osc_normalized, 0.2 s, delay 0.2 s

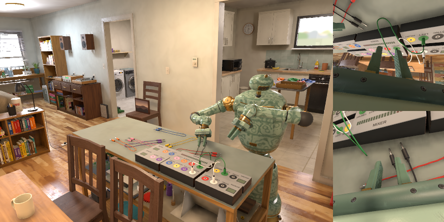R 611 -198 78, 75 33 -58, 26 -94 -21, 27. L 614 19 194, 52 -36 -77, 57 82 1, 27. Base. Camera 1853 594 758, -72 -64 -28, -66 75 -3

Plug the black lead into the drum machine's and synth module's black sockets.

[0.014, 0.005, -0.031, -0.085, -0.047, 0.086, 0.52, 0.000, 0.000, 0.000, 0.000, 0.000, 0.000, 0.52, 0.000, 0.000, 0.000]
